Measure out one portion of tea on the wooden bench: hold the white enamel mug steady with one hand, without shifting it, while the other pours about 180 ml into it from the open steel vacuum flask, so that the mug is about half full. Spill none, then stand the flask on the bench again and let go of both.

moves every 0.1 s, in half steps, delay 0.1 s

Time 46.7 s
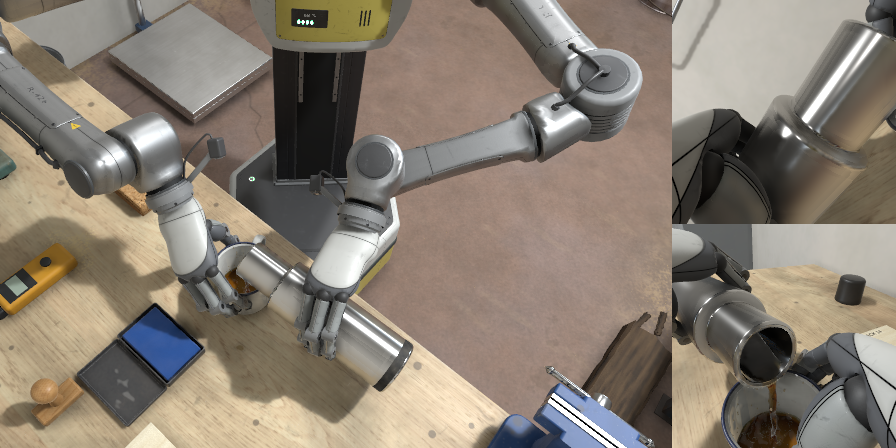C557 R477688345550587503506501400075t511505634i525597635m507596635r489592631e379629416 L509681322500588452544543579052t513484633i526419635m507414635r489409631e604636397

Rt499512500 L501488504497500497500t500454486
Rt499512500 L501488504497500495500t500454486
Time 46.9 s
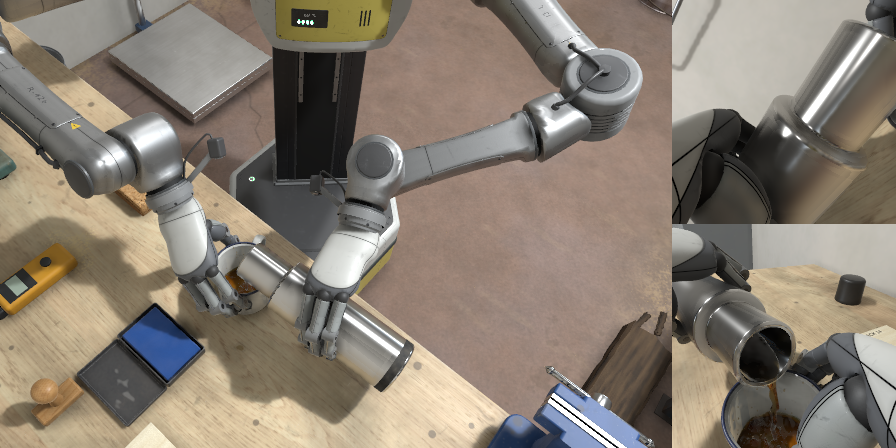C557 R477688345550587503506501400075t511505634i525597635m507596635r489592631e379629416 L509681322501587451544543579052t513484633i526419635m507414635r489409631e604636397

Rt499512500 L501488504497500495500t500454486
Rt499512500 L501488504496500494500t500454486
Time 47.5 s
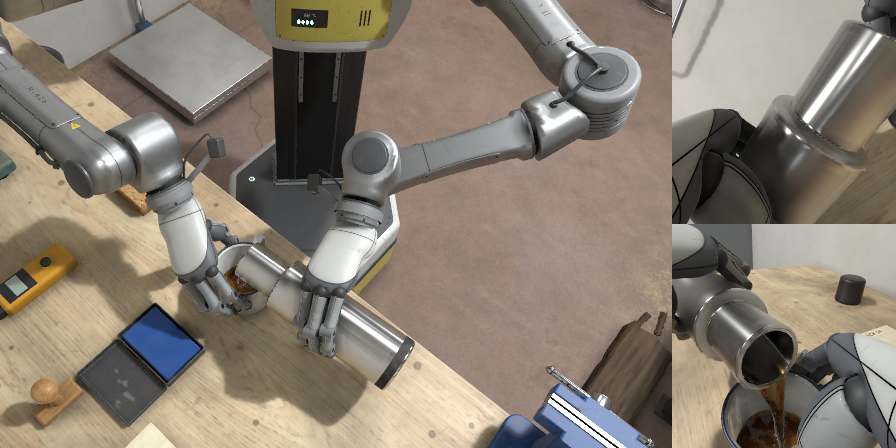C557 R477688345550587503506501400075t511505634i525597635m507596635r489592631e379629416 L509679322505586448546544577052t513484633i526419635m507414635r489409631e603635397

Rt499512500 Lt500454486
Rt499512500 Lt499454486
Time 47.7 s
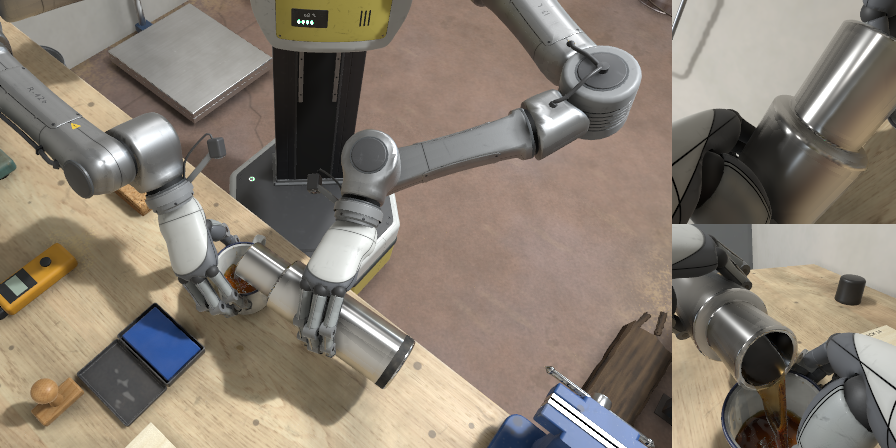C557 R477688345550587503506501400075t511505634i525597635m507596635r489592631e379629416 L509679322505586448546544577052t513484633i526419635m507414635r489409631e603635397

Rt499512500 Lt499454486
Rt499512500 Lt499454486
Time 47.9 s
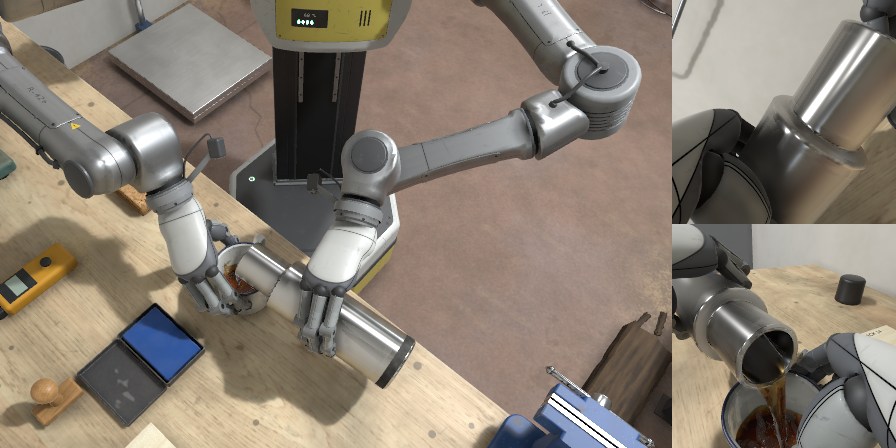C557 R477688345550587503506501400075t511505634i525597635m507596635r489592631e379629416 L509679322505586449546544577052t513484633i525419634m507414635r489409631e603635397

Rt499512500 Lt499454486
Rt499512500 L503492503t499454486
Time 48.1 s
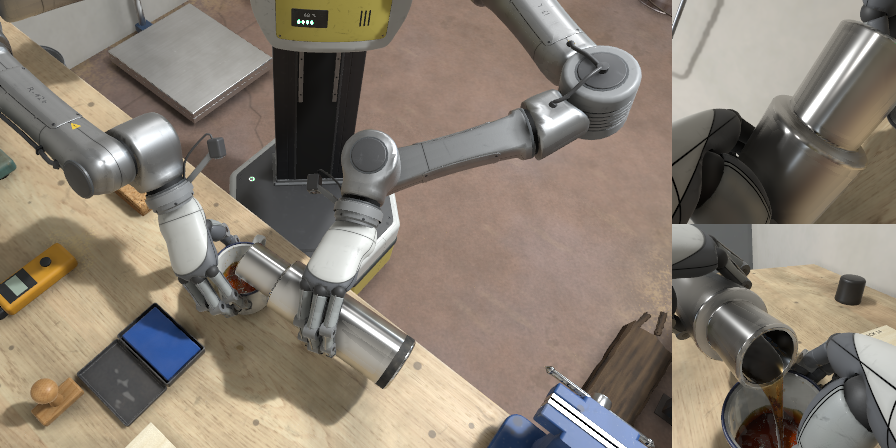C557 R477688345550587503506501400075t511505634i525597635m507596635r489592631e379629416 L509679322505586449546544577052t513484633i525419634m507414635r489409631e603635397

Rt499512500 L503492503499500497500t499454486m500513496
Rt499512500 L501490504t499454486
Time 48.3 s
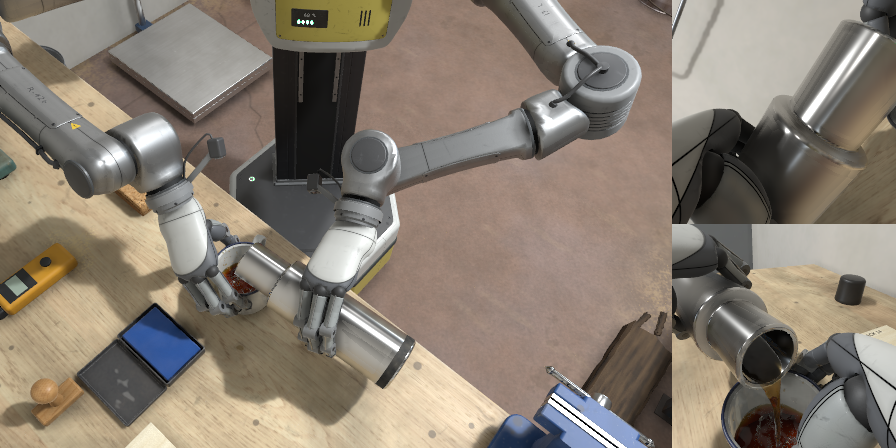C557 R477688345550587503506501400075t511505634i525597635m507596635r489592631e379629416 L509679322505586449546544577052t513484633i525419634m507414635r489409631e603635397

Rt499512500 L501490504499500497500t499454486
Rt499512500 L501490504499500497500t499454486
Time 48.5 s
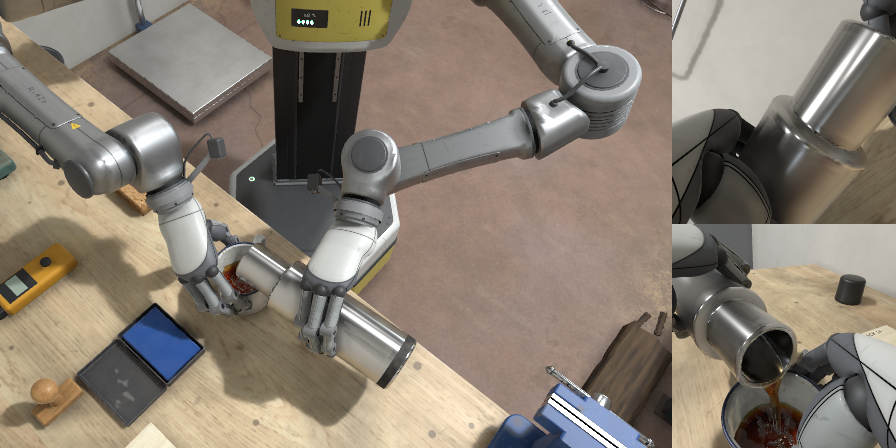C557 R477688345550587503506501400075t511505634i525597635m507596635r489592631e379629416 L509679322506585448547544577052t513484633i525419634m507415635r489409631e602635397

Rt499512500 L501492504499500497500t499454486
Rt499512500 L501494504t499454486
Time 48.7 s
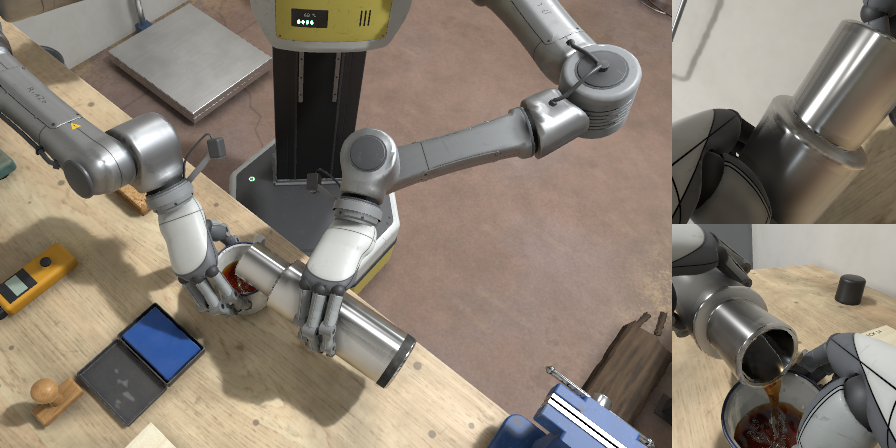C557 R477688345550587503506501400075t511505634i525597635m507596635r489592631e379629416 L509679322507585448547544577052t513484633i525419634m507415635r489409631e602634396

Rt499512500 L503496505500500500500t499454486
Rt499512500 L503500503503500505500t499454486
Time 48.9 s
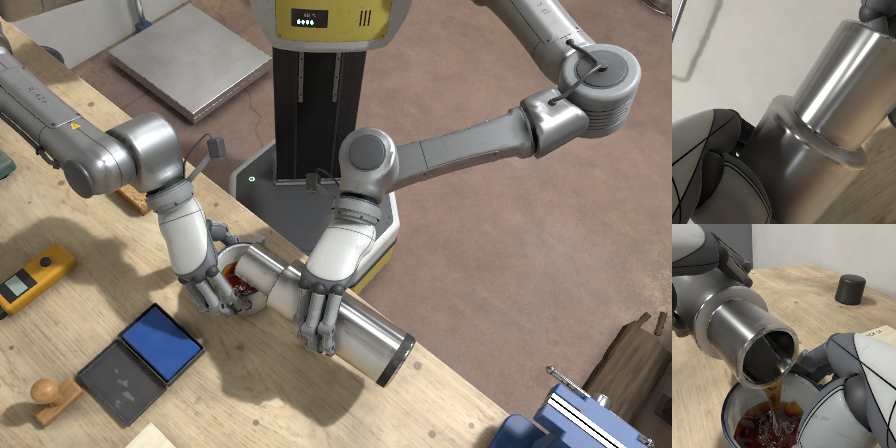C557 R477688345550587503506501400075t511505634i525597635m507596635r489592631e379629416 L509678322507585448547544577052t513484633i525419634m507415635r489409631e602634396

Rt499512500 L503504503505500510500t499454486
Rt499512500 L503508503510500514500t499454486r501508499
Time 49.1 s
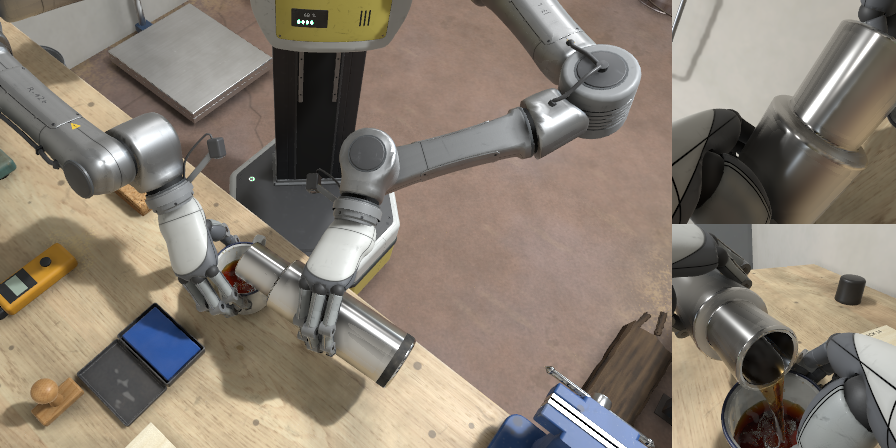C557 R477688345550587503506501400075t511505634i525597635m507596635r489592631e379629416 L509679322506585448547544577052t513484633i525419634m507415635r489409631e602635396

Rt499512500e504504495 L501508504512500516500t499454486e510516503
Rt499512500 L501506504513500519500t499454486e510514503
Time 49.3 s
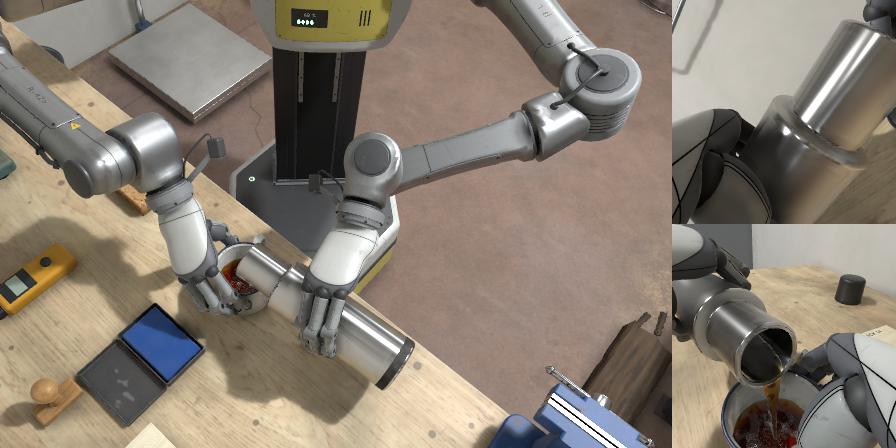C557 R477688345550587503506501400075t511505634i525597635m507596635r489592631e379629416 L509681322502587451544543579052t513484633i525419634m507415635r489409631e604636397

Rt499512500 L500500506511500518500t499454486i499521496
Rt499512500 L500490506510500514500t499454486r500508499
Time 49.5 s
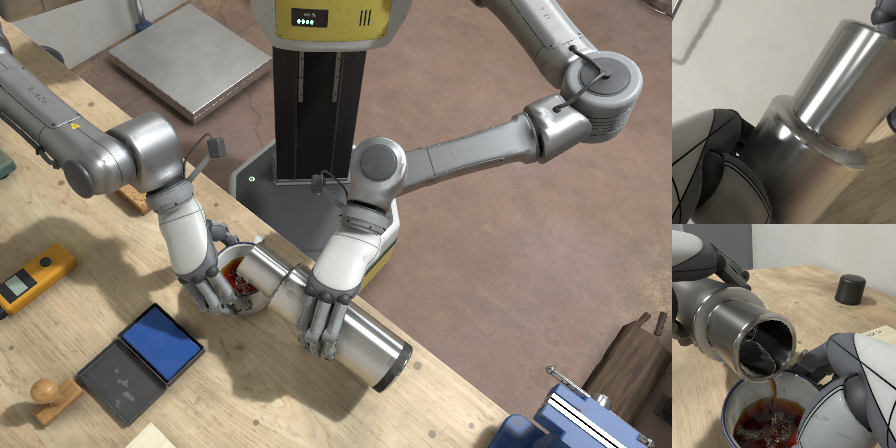C557 R477688345550587503506501400075t511505634i525597635m507596635r489592631e379629416 L509682323496589455541542581052t513484633i525419634m507415635r490409631e605638397

Rt499512500 L500488506507500511500t499454486
Rt499512500 L501486504504500508500t499454486
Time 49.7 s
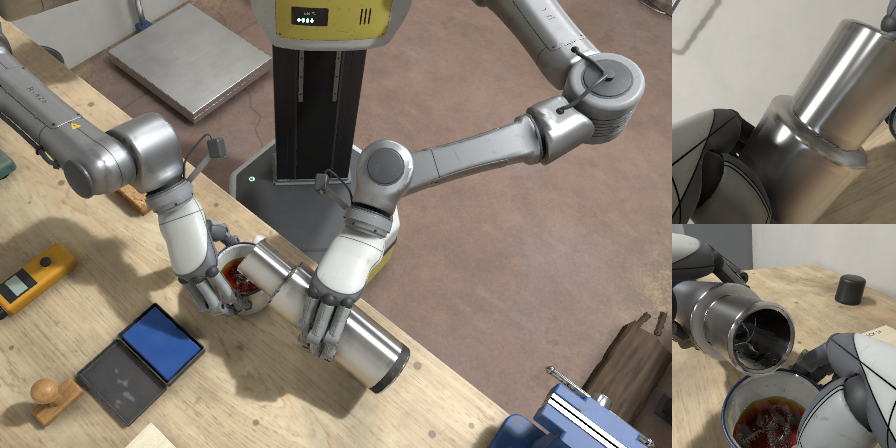C557 R477688345550587503506501400075t511505634i525597635m507596635r489592631e379629416 L508682323490591459539541582052t513484633i526419634m508414635r490409631e606639398

Rt499512500 L501490504t499454486
Rt499512500 L501490503500500500500t499454486
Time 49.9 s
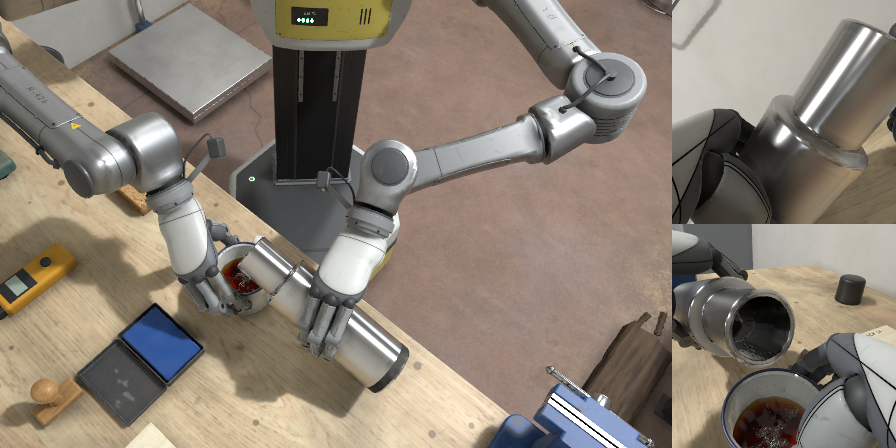C557 R477688345550587503506500400075t511505634i525597635m507596635r489592631e379629416 L508682323488591460538541583052t513484633i526419634m508414635r490409631e607639398

Rt499512500 Lt499454486
Rt499512500 Lt499454486
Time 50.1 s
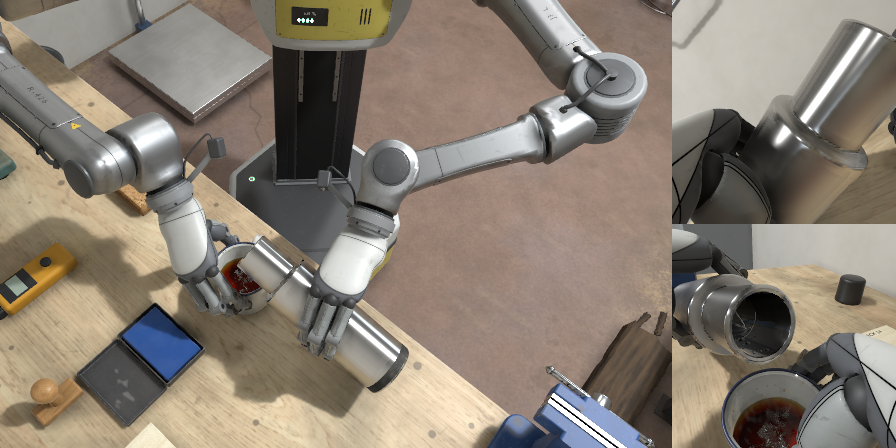C557 R477688345550587503506501400075t511505634i525597635m507596635r489592631e379629416 L508681323487591461537541583052t513484633i526419634m508414635r490409631e607639398

Rt499512500 Lt499454486
Rt499512500 Lt499454486
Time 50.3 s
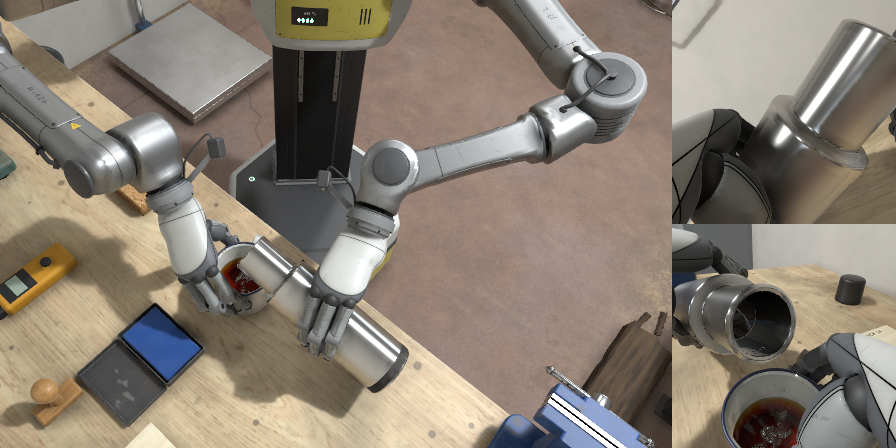C557 R477688345550587503506501400075t511505634i525597635m507596635r489592631e379629416 L508681323487591461537541583052t513484633i526419634m508414635r490408631e607639398

Rt499512500 L501492504501500503500t499454486
Rt499512500 L500488506503500505500t499454486
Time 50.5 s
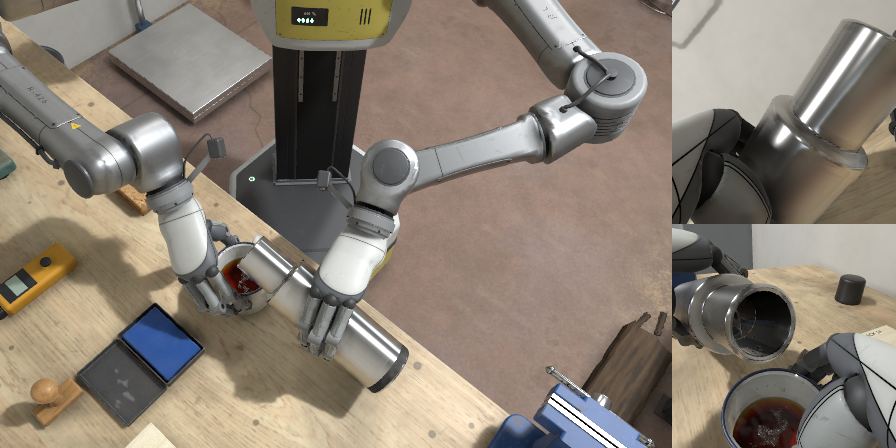C557 R477688345550587503506501400075t511505634i525597635m507596635r489592631e379629416 L508681323487591461537541583052t513484633i526419634m508414635r490409631e607639398

Rt499512500 L499482508507500511500t499454486
Rt499512500 L498476508512500516500t499454486
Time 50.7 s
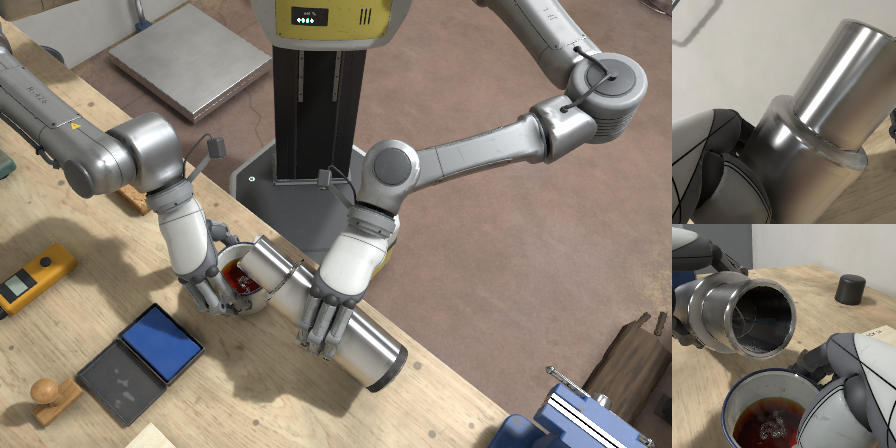C557 R477688345550587503506501400075t511505634i525597635m507596635r489592631e379629416 L508681323485591462537541584052t513484633i526419634m508414635r490409631e607639398

Rt499512500 L492470510515500524500t499454486e508494502
Rt499512500e504506495 L490468511519500527500t499454486e510496503
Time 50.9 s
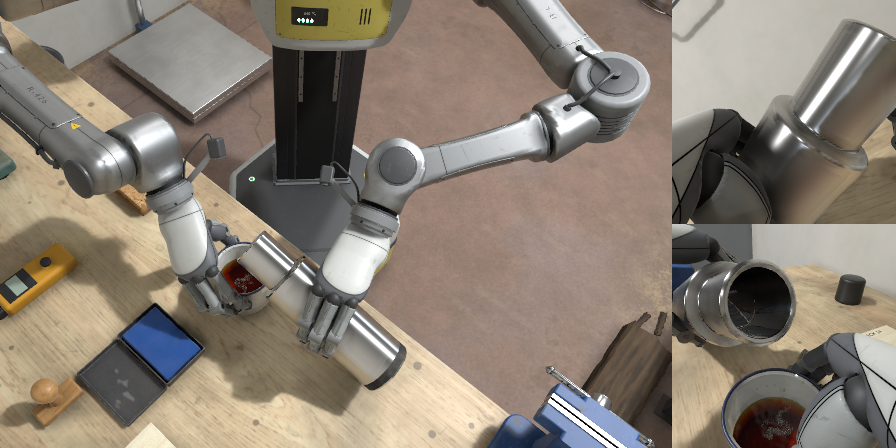C557 R477688345550587503506501400075t511505634i525597635m507596635r489592631e379629416 L507679324480592466534539585052t513484633i526419634m508414635r490409631e608639399

Rt499512500 L487468515520500530500t499454486e508498502
Rt499512500e504506495 L484470516522500530500t499454486e508504502
